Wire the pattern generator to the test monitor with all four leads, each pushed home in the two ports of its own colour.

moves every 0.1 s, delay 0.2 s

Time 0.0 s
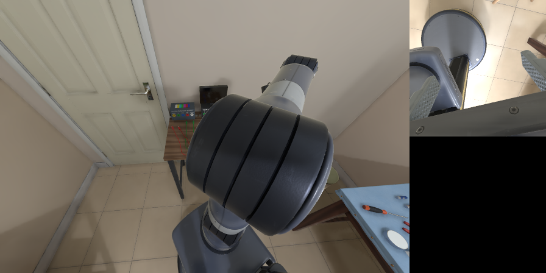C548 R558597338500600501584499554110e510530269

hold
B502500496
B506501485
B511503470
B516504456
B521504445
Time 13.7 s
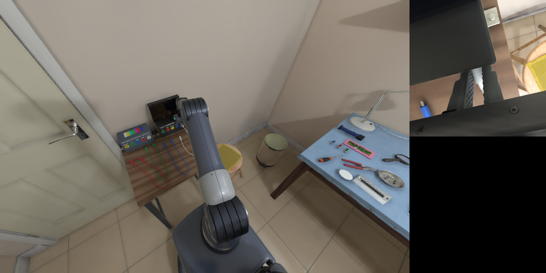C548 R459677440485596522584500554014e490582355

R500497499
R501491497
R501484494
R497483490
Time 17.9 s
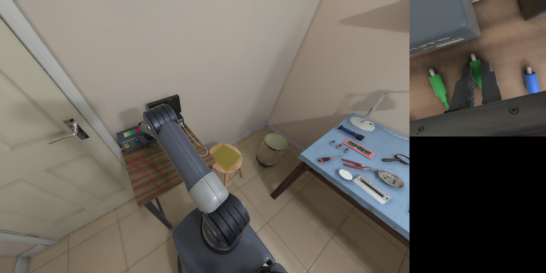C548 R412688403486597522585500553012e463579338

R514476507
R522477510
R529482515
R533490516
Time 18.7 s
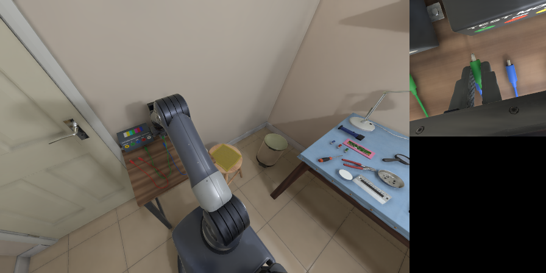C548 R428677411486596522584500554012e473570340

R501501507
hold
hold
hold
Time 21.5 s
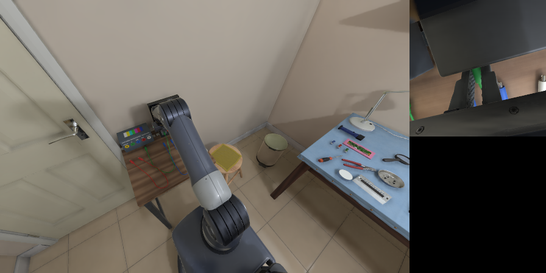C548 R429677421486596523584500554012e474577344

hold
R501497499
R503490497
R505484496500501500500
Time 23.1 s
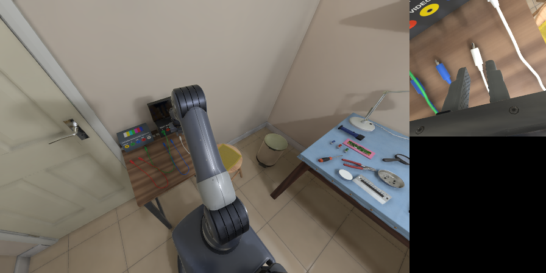C548 R458675416491596525594500533024e487563341

R499507501
R498517503500499500500
R498524505
R498525505500499500500
R499520503
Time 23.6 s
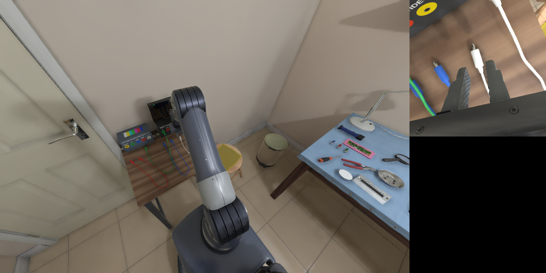C548 R457679417491596525594500533024e486566343

R499513502
R500506501
hold
hold
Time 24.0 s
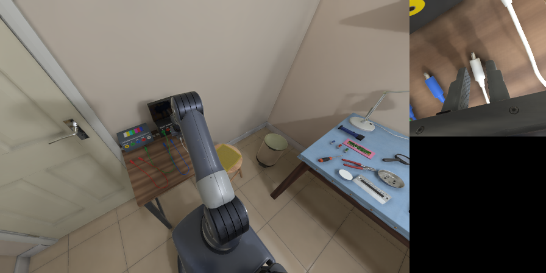C548 R456687418491596525594500534024e485572347

R500499499500500500476
hold
R501499500
hold
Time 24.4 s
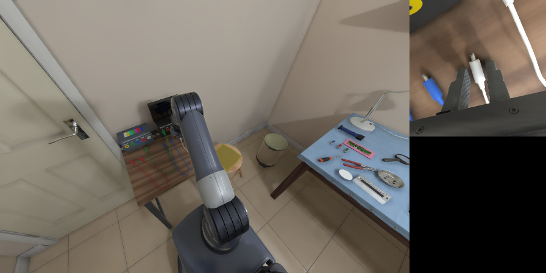C548 R456688419491596525594500534022e485573347

hold
R500499499
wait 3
R500488499
R499476498
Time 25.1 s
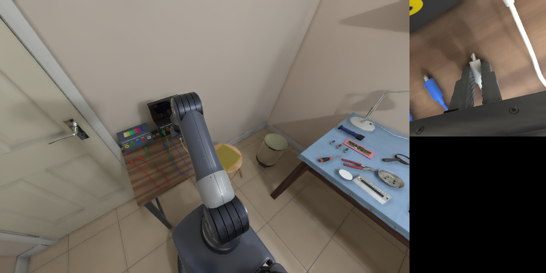C548 R456688419491596525594500534012e485573347

R496467497
R493465495500499500500
R485470492500498500500
R476478488500497500500
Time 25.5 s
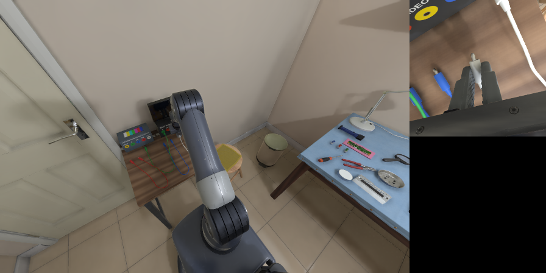C548 R455679418491596525594500534012e485568344

R466489484500495500500
R459496481500494500500
R453500479500493500500
R450499478500493500500
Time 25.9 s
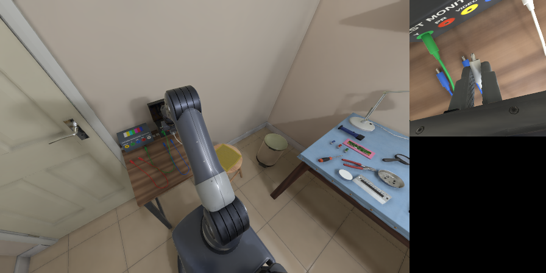C548 R445670413490596525592500539012e482563338

R453499478500493500500
R457500480500494501500
R466504486499495501500
R475509492499496500500
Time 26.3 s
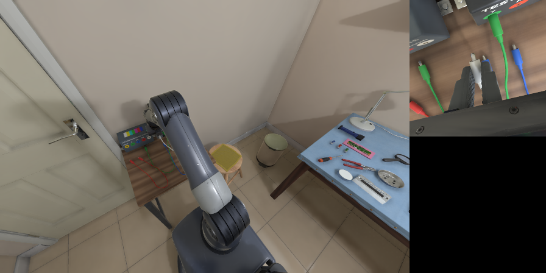C548 R423670404488597523588499548012e472565334

R485514498
R493515502
R498509502
hold
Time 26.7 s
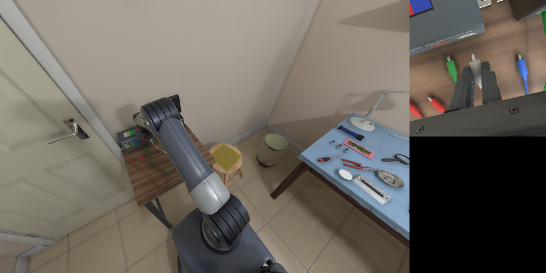C548 R411674401487597522585500553012e465571334

R501499500
hold
hold
hold
R498499504
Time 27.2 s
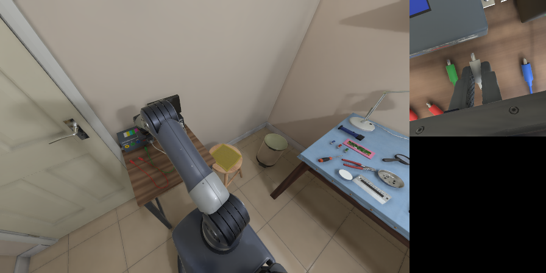C548 R411677401486597522585500553012e464573335

R495499509
R494500510501500501500
R495500509
R496498508501500501500
R496498508
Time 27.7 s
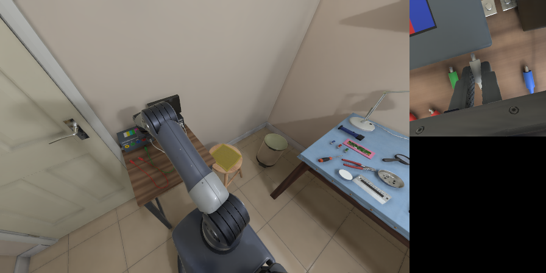C548 R409677404486597522585500553012e463576336

R494499511502500501500
R493499513503500502500
R493499512
hold
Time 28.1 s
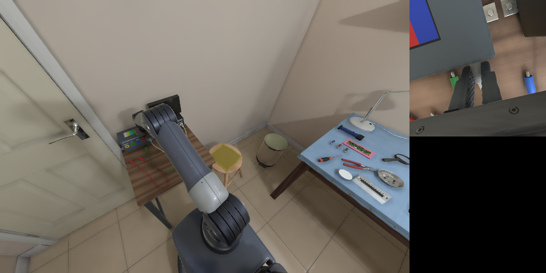C547 R407677407487597521585500553012e462579338

hold
hold
R497499506
R499499504502500501500
R500499501501500501500
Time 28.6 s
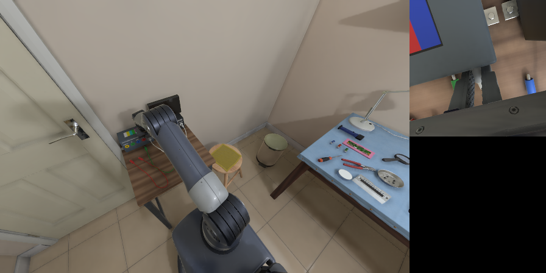C547 R407677408486597521585500553012e462579339

R501499499
R502499499500500500500
hold
hold
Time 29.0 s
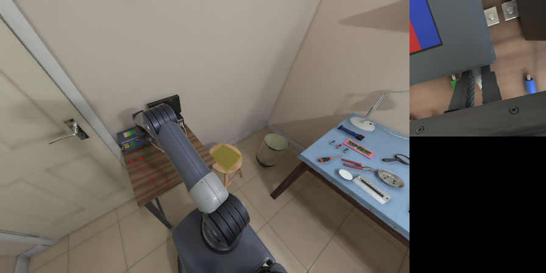C548 R407677407486596522585500553012e463578337

hold
hold
R502499499500500500512
hold
hold
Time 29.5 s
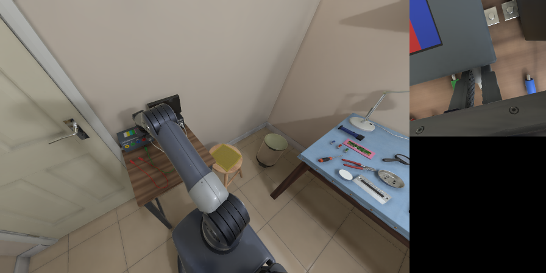C548 R407677407486597522585500553014e463578337

hold
R501495499
R502487497
R507483496
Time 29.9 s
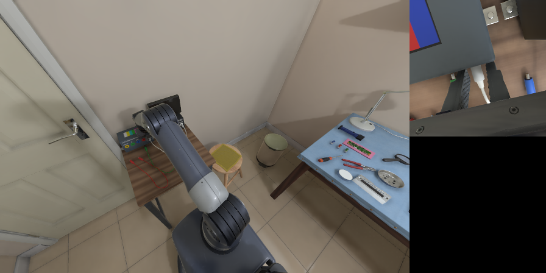C548 R407677407486597522585500553024e463578337

R514485497
R522490500
R531496502
R540499503500501500500
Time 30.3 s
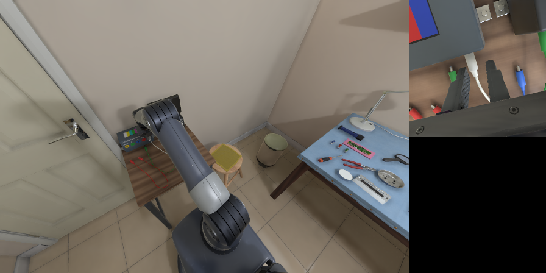C548 R411671406486597522585500553024e465573336

R547499504
R548501504
R544506503500501500500
R536509502
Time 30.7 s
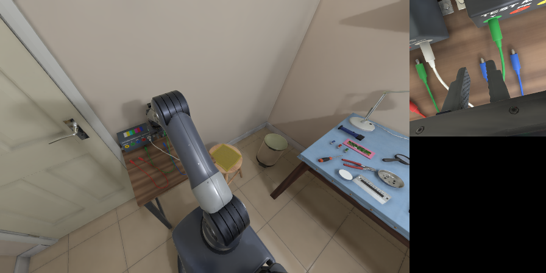C548 R429670407486596522585500553024e474566336

R525509502
R515507501
hold
hold
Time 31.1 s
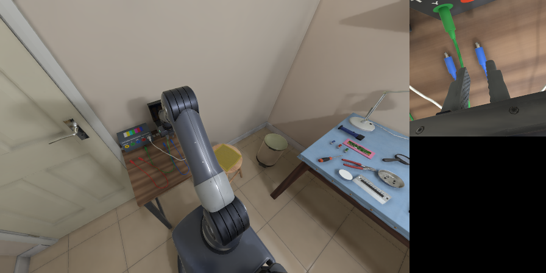C548 R443674408486596522585500552024e481563338

hold
R500508501
R498518503501499500500
R497524505
R497525505
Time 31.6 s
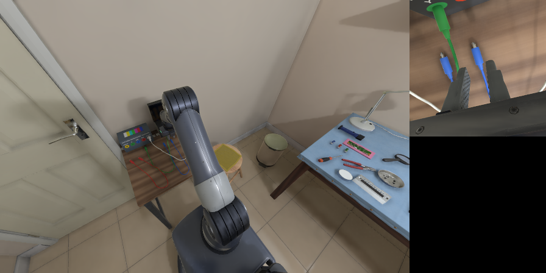C548 R443676409486596522585500552024e481564339

R498520504
R499513502
R500505501
R500501500
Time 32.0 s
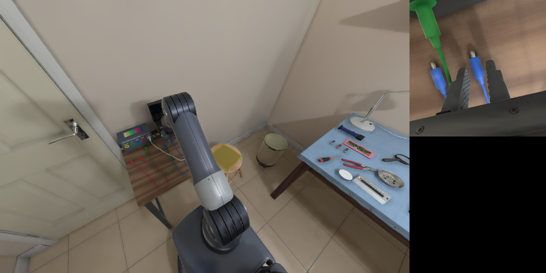C548 R442687411486596523585500553024e479571343

hold
R501499499500500500476
R501499499
hold
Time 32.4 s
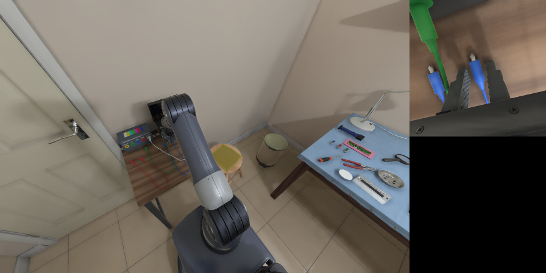C548 R442688411486596523585500553024e478572344

hold
hold
hold
R501489500
R503478501
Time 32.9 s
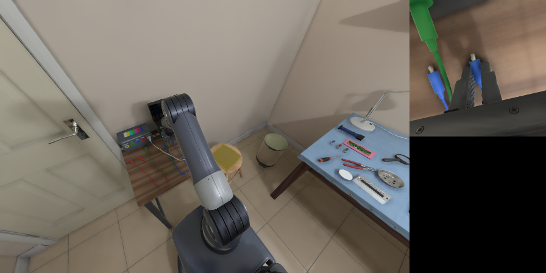C548 R442688411486596523585500553012e478572344

R505468502
R506464505
R511469512
R517478519
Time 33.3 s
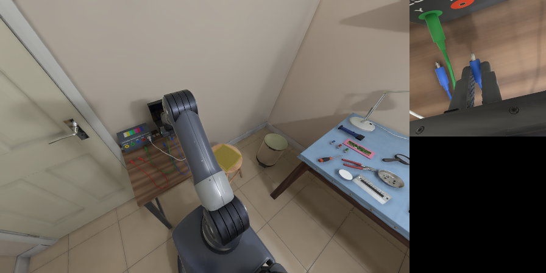C548 R443678412486596523585500553012e480568341

R522488525500499500500
R523496527
R520505525
R514510521
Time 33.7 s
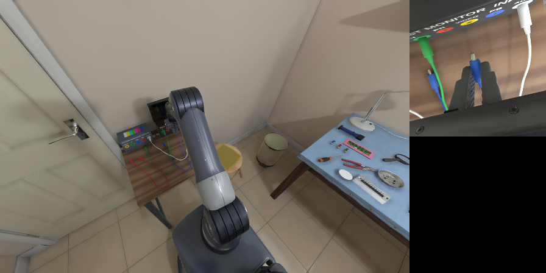C548 R451670421486596523585500553012e485565342

R506514514
R500515508
R500509503
R500502501
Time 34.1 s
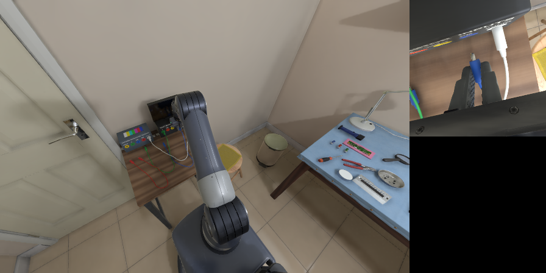C548 R455675429486596523584500554012e488572348

hold
hold
R497499503
R494499507
R494499509501500501500
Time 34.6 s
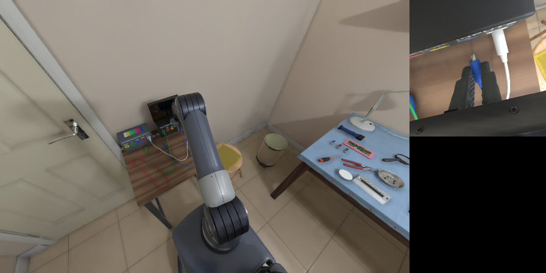C548 R455677430486596523585499553012e487574349

R495499508
R495499508
R494499508501500501500
R493499510
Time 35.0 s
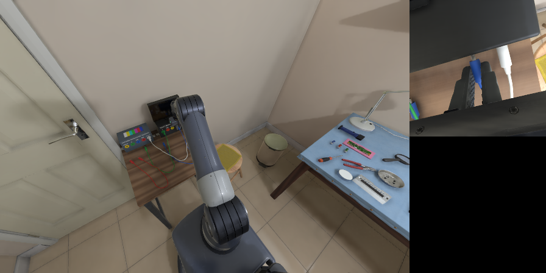C548 R453677433485596524585500553012e486577351

R492499512503500502500
R492499512
hold
hold
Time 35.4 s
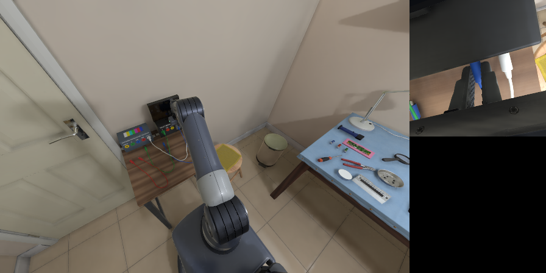C547 R451677435486597522584500553012e485580353

hold
R492499512
R491499513505500502500
hold
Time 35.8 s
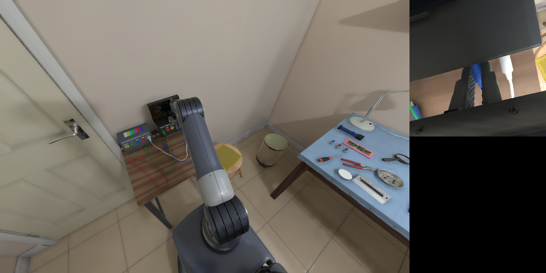C547 R451677436486597522585500553012e485580353

hold
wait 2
R494499508503500502500
R496499504502500501500
R499499501501500501500
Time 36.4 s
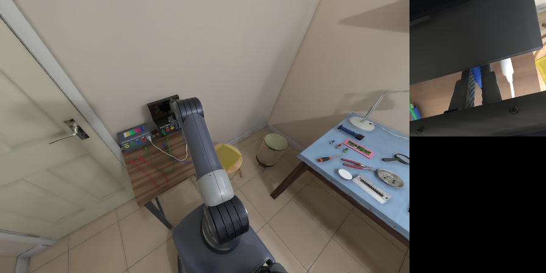C547 R451677436486596523585499553012e485581353

R500499498
hold
R500499498500500500500
hold
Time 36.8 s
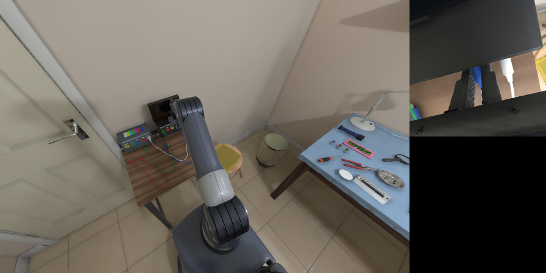C548 R452677435486596523585499553012e486579352

hold
R500499498500500500512
hold
hold
R501499499
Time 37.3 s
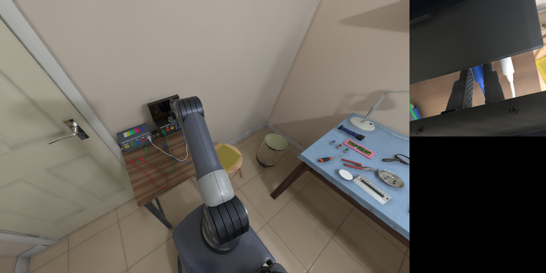C548 R451677435486596523585499553021e486579352

R501498499
R502490497
R502483494
R497483489500498500500
R490489482500496500500
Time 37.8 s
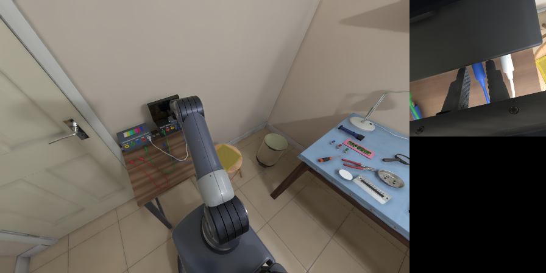C548 R452675434486596523585499553024e486578351

R481494474500494500500
R473497466500491500500
R468499460500489500500
R465499456499489500500
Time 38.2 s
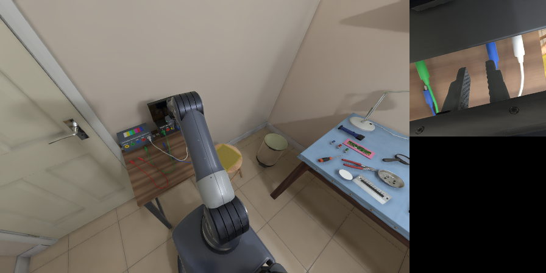C548 R447670427485596523582499558024e484571346

R464499456499489500500
R464500456500489500500
R465499456500489500500
R465499456500488500500
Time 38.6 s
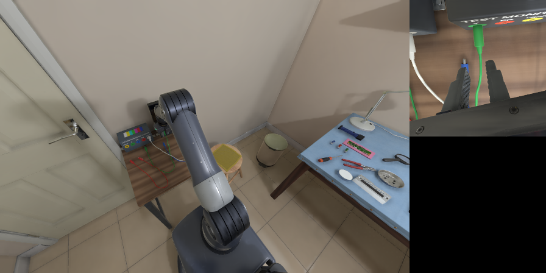C548 R432670409482596519571499570024e478565338

R465499456499488500500
R466500456499489500500
R468503459500491501500
R471507464500493501500
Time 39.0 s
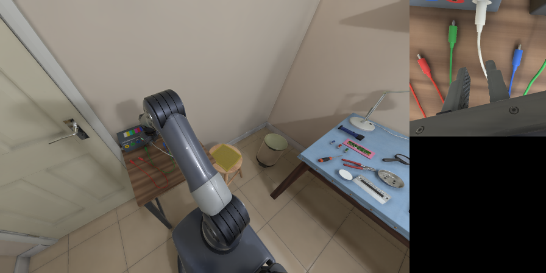C548 R415670390479596516558499582024e470562329

R479510473499496500500
R487510483
R495506492
hold
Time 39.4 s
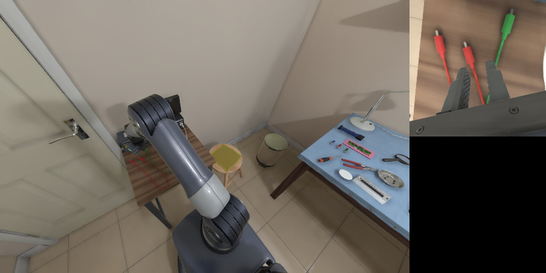C548 R403673376477596513549499587024e464562323

hold
R501499500
R501501500
R499508501
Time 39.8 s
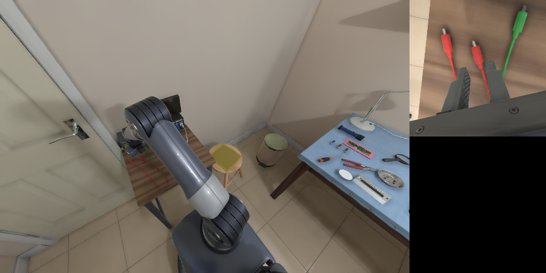C548 R401675373477597513549500587024e462563322

R497515502
R495522503
R494524503
R495520503
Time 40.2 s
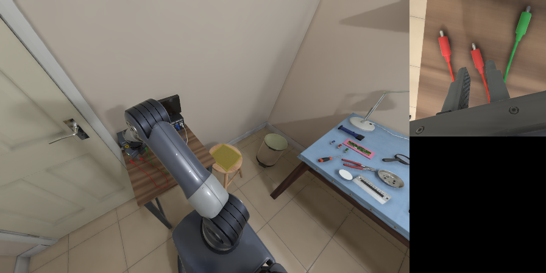C548 R400680373477597513549500587024e461565324

R498512502
R500505501
hold
hold
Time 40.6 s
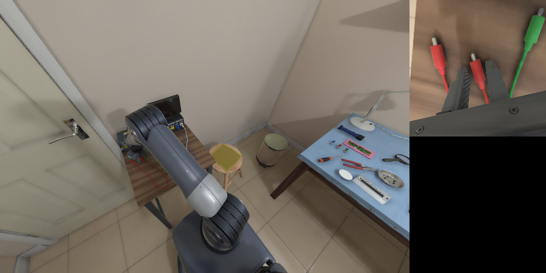C548 R398688374477597513549500587024e457572326

R501499499501500501476
hold
R501499499500500500500
R501499500
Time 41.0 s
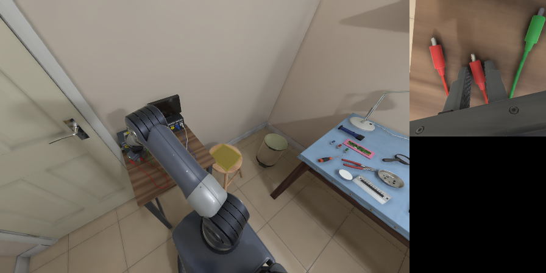C548 R398688374477596514549500587016e457572327

hold
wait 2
R502488500
R503476501
R505467503500501500500
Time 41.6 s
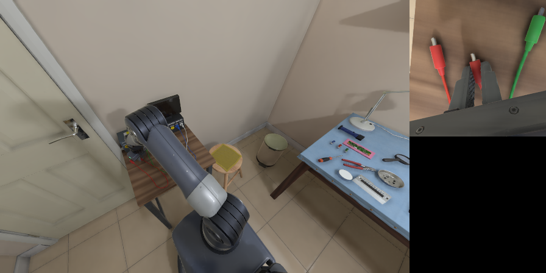C548 R398688374477596513549500587012e457572327

R508464506
R514469512500503500500
R520479519500506500500
R527489528500509500500
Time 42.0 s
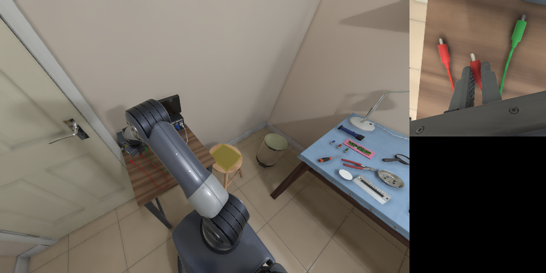C548 R400676376477596514549500587012e461565324

R533496534500511500500
R537499537500513500500
R539499540500514500500
R539499541501513500500
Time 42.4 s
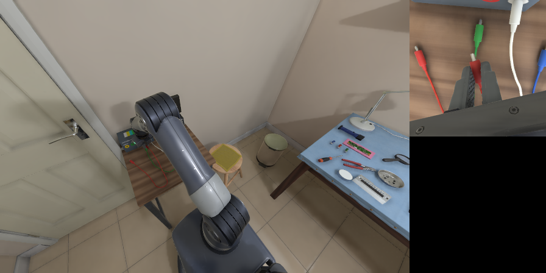C548 R411670387479596516560500580012e468562328

R540500540501513500500
R538499538501513500500
R534500535500512500500
R527504529500509500500
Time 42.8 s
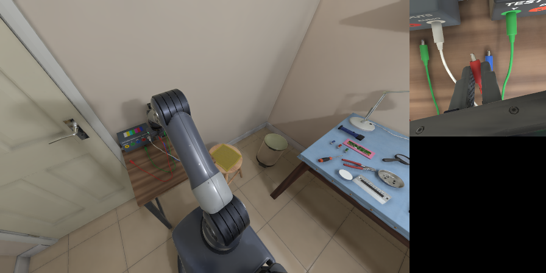C548 R428670405482596520575500566012e476564335

R518509522500507500500
R508513514
R501515508501501500500
R499510503
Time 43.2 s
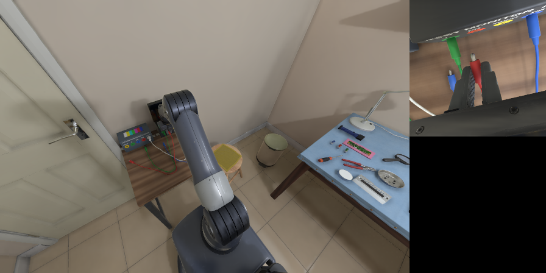C548 R439672417485596522583500556012e480569342

R500503500
hold
hold
R498499503
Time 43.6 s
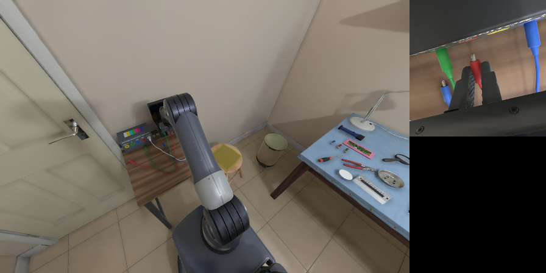C548 R440677420486596523584500554012e479572344

R495499507500501500500
R495499509
R496499508
R496499506501500501500
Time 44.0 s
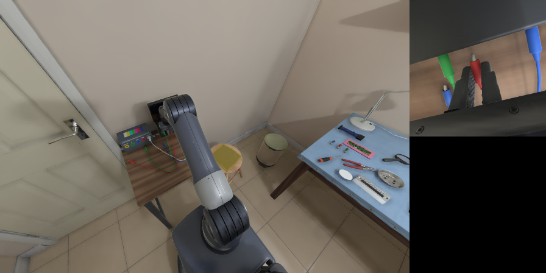C548 R438677422486596523585500553012e479574345

R496499506
R494499508502500501500
R493499511
R492499513
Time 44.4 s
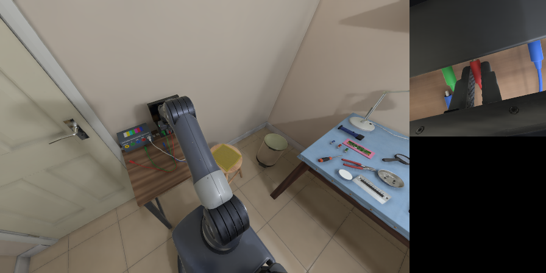C548 R437677425486596522585500553012e478576347

R491499515504499502500
R491500515
R491500514504500503500
hold
